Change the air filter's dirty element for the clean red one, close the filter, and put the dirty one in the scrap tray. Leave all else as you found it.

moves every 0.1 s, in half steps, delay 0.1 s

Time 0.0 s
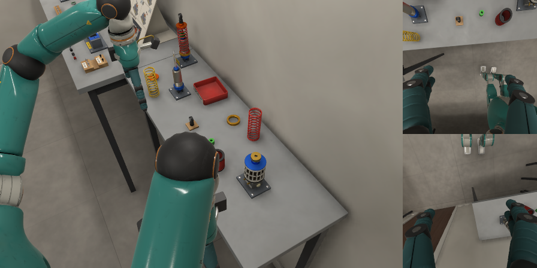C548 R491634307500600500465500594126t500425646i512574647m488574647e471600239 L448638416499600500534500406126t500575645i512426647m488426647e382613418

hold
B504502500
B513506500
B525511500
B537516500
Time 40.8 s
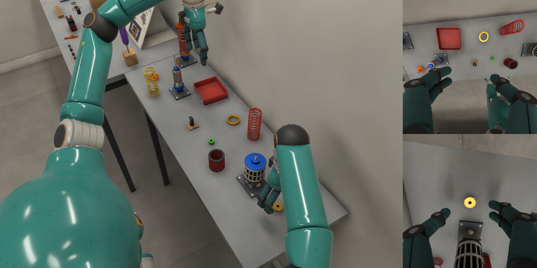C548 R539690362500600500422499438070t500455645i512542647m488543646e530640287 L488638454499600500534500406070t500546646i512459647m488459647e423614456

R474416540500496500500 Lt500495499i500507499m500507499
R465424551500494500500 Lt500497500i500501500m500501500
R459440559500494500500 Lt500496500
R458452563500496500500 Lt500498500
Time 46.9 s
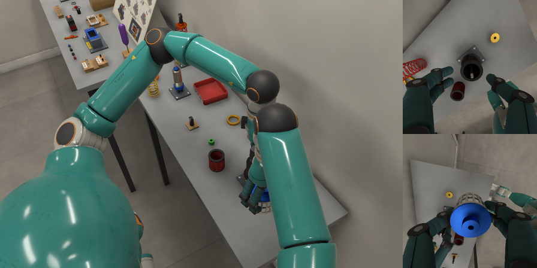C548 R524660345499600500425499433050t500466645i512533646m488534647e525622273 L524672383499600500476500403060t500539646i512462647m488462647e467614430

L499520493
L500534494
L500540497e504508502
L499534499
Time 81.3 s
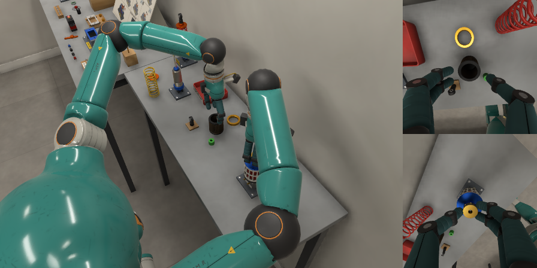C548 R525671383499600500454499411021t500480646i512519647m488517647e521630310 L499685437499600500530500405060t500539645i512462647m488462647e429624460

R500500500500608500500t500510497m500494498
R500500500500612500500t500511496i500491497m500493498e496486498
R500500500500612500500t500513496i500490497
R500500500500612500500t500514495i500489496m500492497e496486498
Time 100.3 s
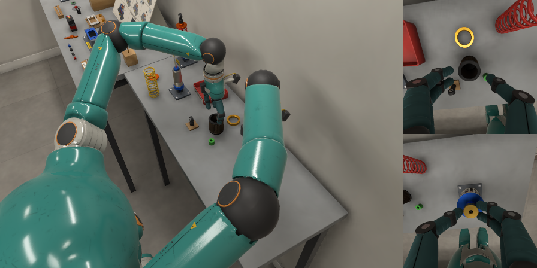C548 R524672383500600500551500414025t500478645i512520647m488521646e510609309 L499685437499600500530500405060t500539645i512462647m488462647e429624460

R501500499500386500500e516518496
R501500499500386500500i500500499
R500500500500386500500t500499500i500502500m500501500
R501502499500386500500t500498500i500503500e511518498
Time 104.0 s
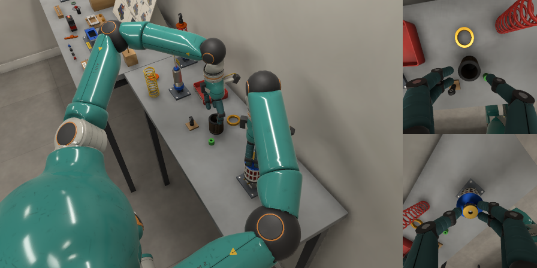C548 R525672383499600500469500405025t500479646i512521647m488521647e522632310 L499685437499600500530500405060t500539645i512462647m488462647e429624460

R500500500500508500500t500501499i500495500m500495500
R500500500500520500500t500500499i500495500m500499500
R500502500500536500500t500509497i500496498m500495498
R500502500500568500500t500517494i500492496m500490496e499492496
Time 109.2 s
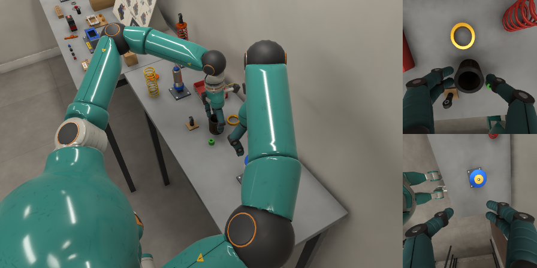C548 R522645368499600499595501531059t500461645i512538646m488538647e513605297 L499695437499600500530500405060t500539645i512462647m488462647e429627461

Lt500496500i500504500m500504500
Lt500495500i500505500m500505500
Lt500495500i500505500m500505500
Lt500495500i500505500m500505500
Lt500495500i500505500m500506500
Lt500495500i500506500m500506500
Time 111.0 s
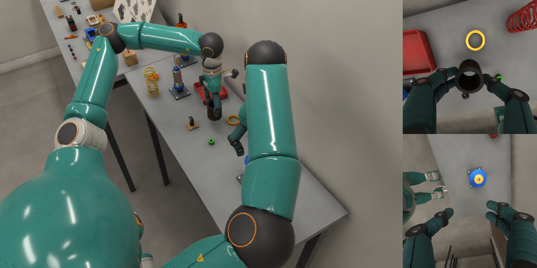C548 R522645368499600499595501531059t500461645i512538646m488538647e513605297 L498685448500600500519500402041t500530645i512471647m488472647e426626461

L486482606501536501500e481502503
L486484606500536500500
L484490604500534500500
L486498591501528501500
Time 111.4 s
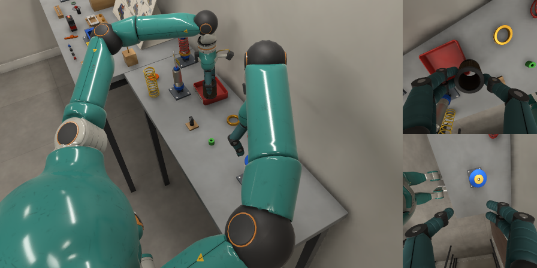C548 R522645368499600499595501531059t500461645i512538646m488538647e513605297 L495681471500600499492499400041t500530645i512471647m488472647e421628463

L490506572503522500500
L494514544503514500500
L498516521
L501512507500502500500
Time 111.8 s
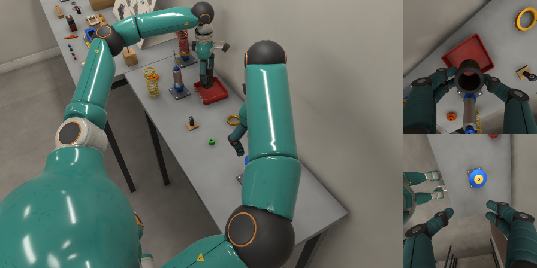C548 R522645368499600499595501531059t500461645i512538646m488538647e513605297 L493683484499600500479500402041t500530645i512471647m488472647e422629463

hold
hold
hold
L499506499
L500518500
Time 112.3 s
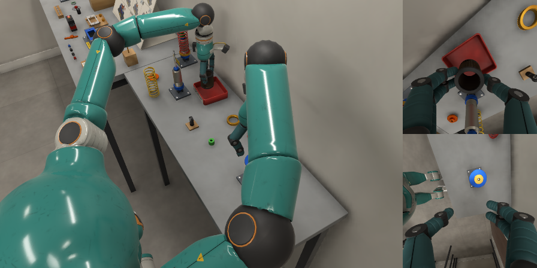C548 R522645368499600499595501531059t500461645i512538646m488538647e513605297 L493684485499600500478500402041t500530645i512471647m488472647e422630463

L500530500
L500536500
L499532501
L500524500
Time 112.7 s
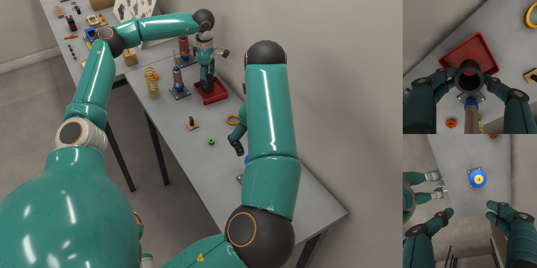C548 R522645368499600499595501531059t500461645i512538646m488538647e513605297 L493690485499600500478500402041t500530645i512471647m488472647e422631464

L500516500
L500512500
hold
hold
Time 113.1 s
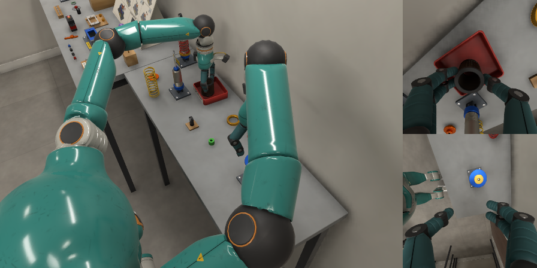C548 R522645368499600499595501531059t500461645i512538646m488538647e513605297 L493694485499600500478500402041t500530645i512471647m488472647e422632464

hold
Lt500493499i500506499m500505499
Lt500499500i500500501m500500501
L500502500500498500500t500502500i500498500m500499500
Lt500503500i500497500m500498500
Lt500504500i500497500m500497500
L499498501t500507500i500493500m500492500
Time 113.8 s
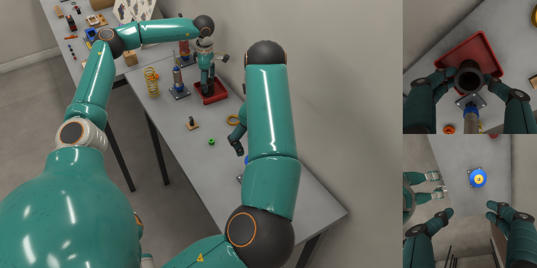C548 R522645368499600499595501531059t500461645i512538646m488538647e513605297 L493694485500600500479500402046t500532645i512468647m488470647e422632464

L500488500
L500476500500502500500e502488496
L500456500
L494434500
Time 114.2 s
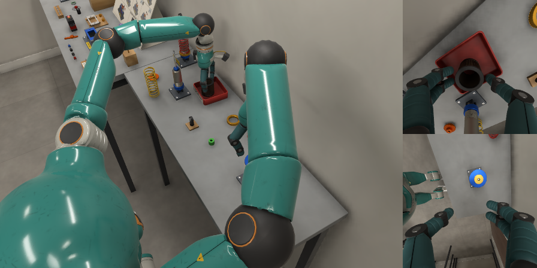C548 R522645368499600499595501531059t500461645i512538646m488538647e513605297 L493692485499600500478500402059t500538645i512462647m488463647e422631464

L479422501
L463422504
L457432504
L460446504
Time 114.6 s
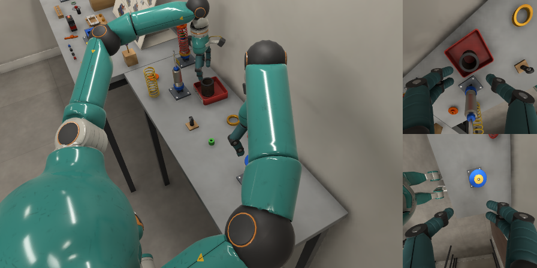C548 R522645368499600499595501531059t500461645i512538646m488538647e513605297 L489676485500600500478500402060t500539645i512462647m488462647e418628463

L473464503
L484480504
L493492501
hold
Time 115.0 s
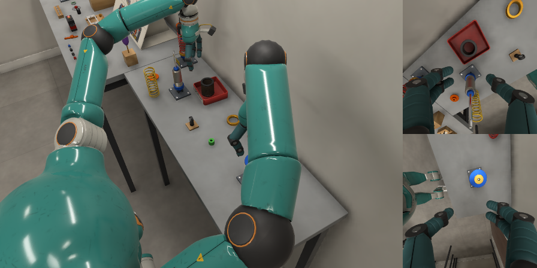C548 R522645368499600499595501531059t500461645i512538646m488538647e513605297 L482667486500600500478500402060t500539645i512462647m488462647e414628463

L500500500
hold
hold
hold
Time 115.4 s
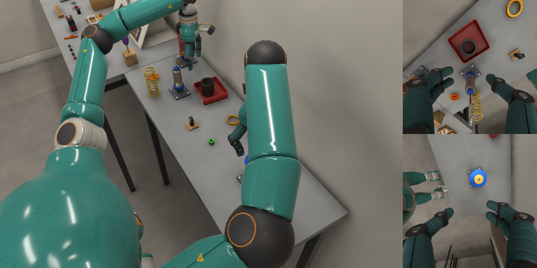C548 R522645368499600499595501531059t500461645i512538646m488538647e513605297 L482667486500600500478500402060t500539645i512462647m488462647e414628463

hold
hold
hold
hold
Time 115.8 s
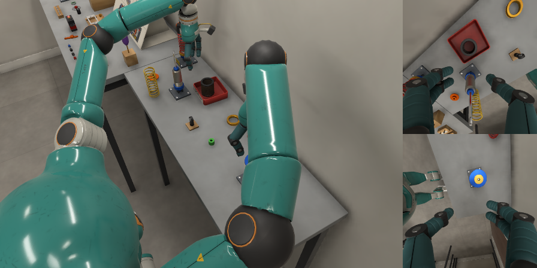C548 R522645368499600499595501531059t500461645i512538646m488538647e513605297 L482667486499600500478500402060t500539645i512462647m488462647e414628463

done
